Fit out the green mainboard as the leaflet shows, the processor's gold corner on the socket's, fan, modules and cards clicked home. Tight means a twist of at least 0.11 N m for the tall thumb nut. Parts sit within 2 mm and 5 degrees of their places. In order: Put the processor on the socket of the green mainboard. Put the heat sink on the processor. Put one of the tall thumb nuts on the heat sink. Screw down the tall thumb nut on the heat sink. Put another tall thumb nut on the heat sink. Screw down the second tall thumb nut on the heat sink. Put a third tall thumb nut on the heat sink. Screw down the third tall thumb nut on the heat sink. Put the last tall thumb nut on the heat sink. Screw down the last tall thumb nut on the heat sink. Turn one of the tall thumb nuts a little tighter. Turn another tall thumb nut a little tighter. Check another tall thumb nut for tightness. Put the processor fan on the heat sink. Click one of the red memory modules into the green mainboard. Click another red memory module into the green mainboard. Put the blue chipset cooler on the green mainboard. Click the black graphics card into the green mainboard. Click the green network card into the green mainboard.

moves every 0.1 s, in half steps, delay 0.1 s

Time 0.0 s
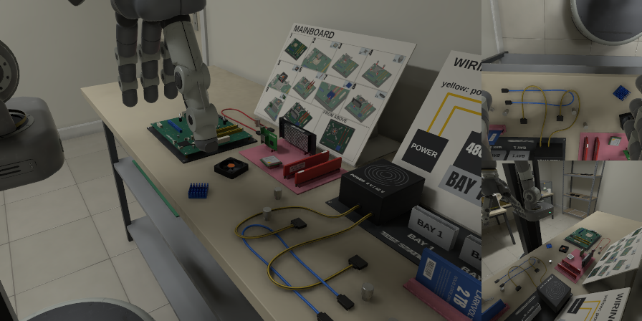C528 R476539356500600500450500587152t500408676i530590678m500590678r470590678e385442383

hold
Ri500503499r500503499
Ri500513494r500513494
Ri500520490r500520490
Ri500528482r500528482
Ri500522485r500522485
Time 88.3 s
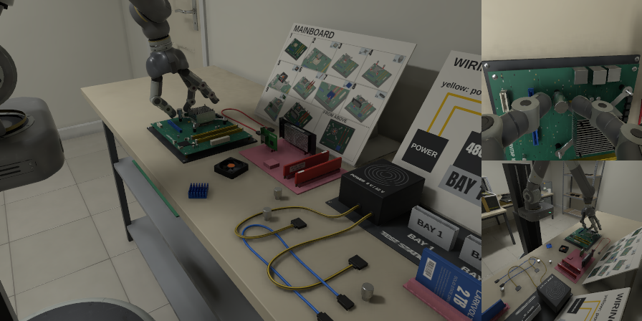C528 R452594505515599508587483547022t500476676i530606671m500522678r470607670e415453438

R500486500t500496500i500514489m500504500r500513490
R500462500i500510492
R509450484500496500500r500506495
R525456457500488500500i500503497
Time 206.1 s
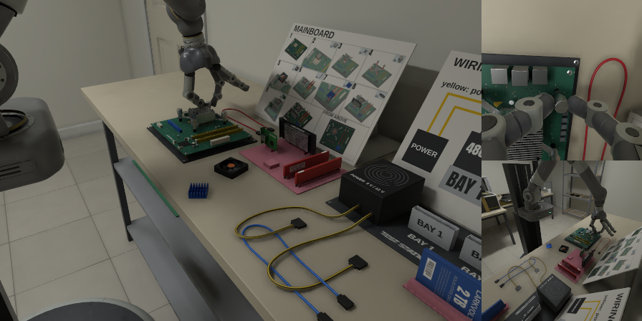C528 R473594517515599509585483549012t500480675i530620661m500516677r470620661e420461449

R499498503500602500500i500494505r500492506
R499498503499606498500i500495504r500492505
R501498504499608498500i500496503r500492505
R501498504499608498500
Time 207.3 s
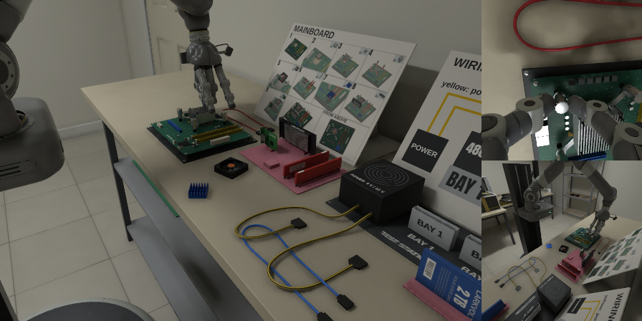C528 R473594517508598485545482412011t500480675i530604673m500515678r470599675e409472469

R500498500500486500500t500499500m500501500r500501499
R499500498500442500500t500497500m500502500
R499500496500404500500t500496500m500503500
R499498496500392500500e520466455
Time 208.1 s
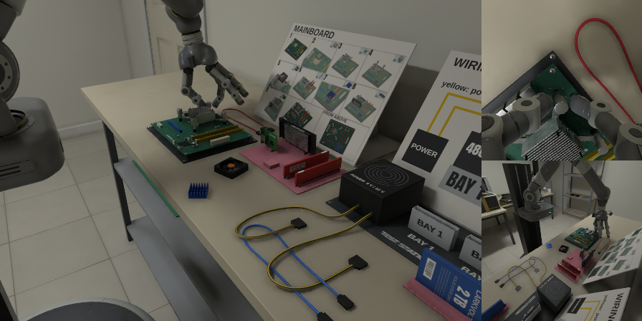C528 R473594517518598499598482494019t500477675i530610668m500520678r470605671e414463457

R503500497500410500500t500504501m500495500r500514489
R502500499500440500500t500501499i500504497m500498499r500505496
R500498500t500503498i500499501m500494497r500497502
R500500500501532502500t500506497i500495505m500491496r500493506
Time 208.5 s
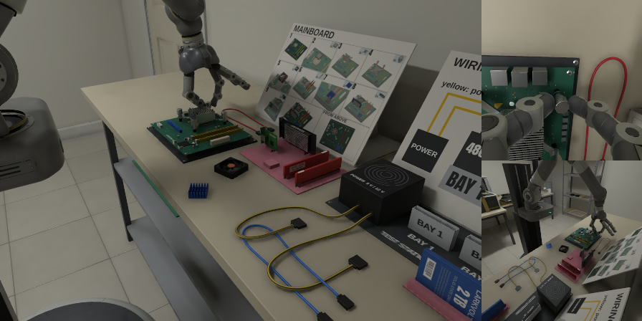C528 R473594517515598510581482555014t500480677i530624657m500517678r470625657e421461449

R498500501501576502500i500493506r500493506
R499498503500596500500t500507498i500492506m500491497r500492506
R499498503499604498500t500506498i500492506r500492506
R501500502499606498500i500492506r500492506
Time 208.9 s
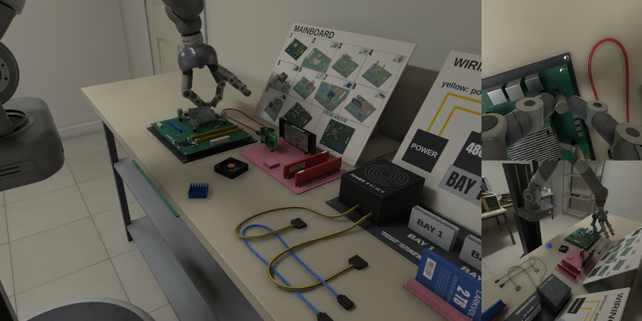C528 R473594517517599503598483513012t500481675i530618663m500516677r470617663e416462454

R501500502500606500500i500492505r500492505
R503498503500608500500i500492505r500492505
R503500503499608498500i500492505r500492505
R503500501499584498500t500503499i500499501m500496499r500499501
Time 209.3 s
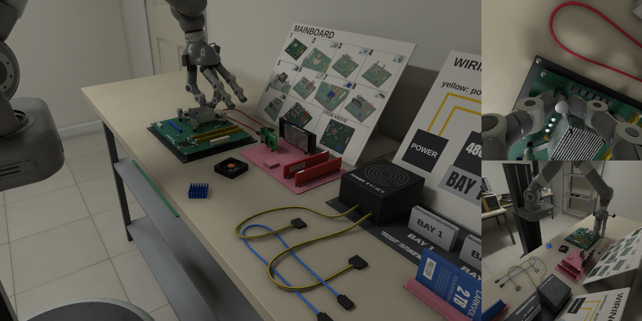C528 R473594517513599489574483435011t500481675i530608669m500515677r470607670e410468465

R502498499500542500500t500501500i500504497m500500501r500505497
R502498499500486500500t500498500m500501500
R499500498500430500500t500497500m500503500
R499500496500398500500t500496500i500502499m500503499
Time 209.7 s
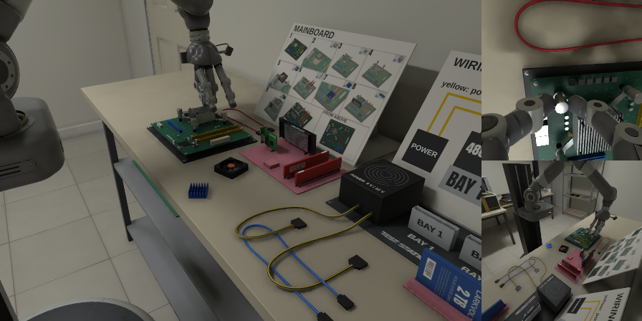C528 R473593518509599485550483415013t500480676i530608669m500517678r470608670e409471468

R499500496500390500500
R497500499500392500500
R497500499500396500500
R499500496500398500500t500504500i500514489m500496500r500515488
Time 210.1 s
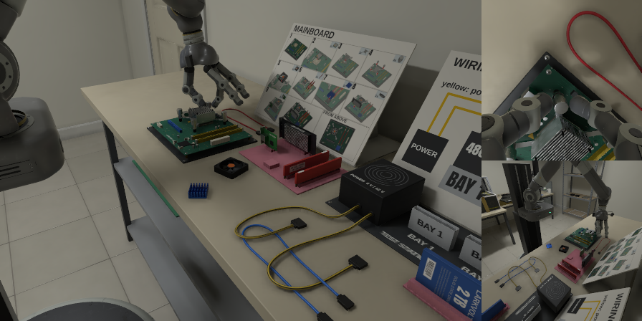C528 R473594517517598496596483478019t500477676i530611668m500519678r470610669e412464460

R501500496500402500500
R501498497501414502500
R501498497501448502500t500500499m500499500r500505496
R502500499500490500500t500502499i500499501m500495498r500499501
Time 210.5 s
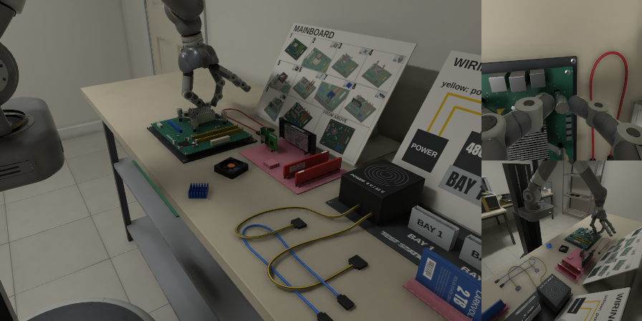C528 R473594517515598508585483550014t500480676i530623658m500517678r470623658e420461450

R500500500500542500500t500505498i500494505m500491497r500493506
R499500503501582502500t500506498i500493506
R499500503500598500500t500506498i500492506m500492497r500492506e468514541
R499500503499602498500t500506498i500492506m500492497r500492506
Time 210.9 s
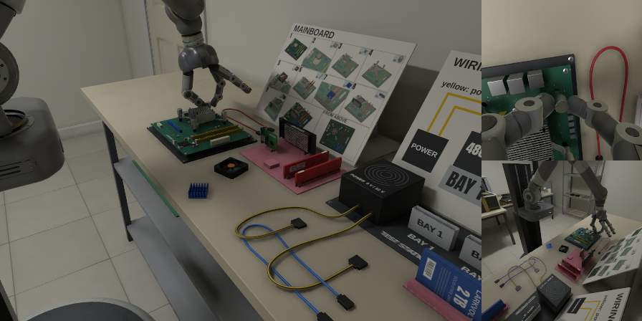C528 R473594517516599505595483528012t500480675i530620661m500515677r470620661e417461453

R499500504499606498500i500492506r500492506
R501500504500610500500i500492505r500492505
R501498504500608500500i500492505r500492505
R503498503499606498500i500493504r500493504
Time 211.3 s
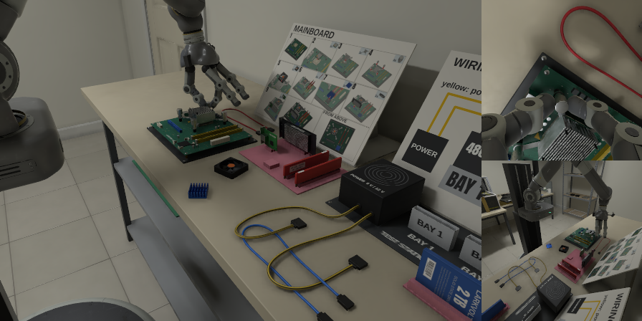C528 R473594517514599491584483449011t500481675i530611668m500515677r470611668e411467463

R503500501499578498500t500502499i500500501m500497499r500500501
R503500501500534500500t500499500i500505497m500501500r500505497
R502500499500474500500t500498500m500502500
R499500498500420500500t500497500m500503500r500503497
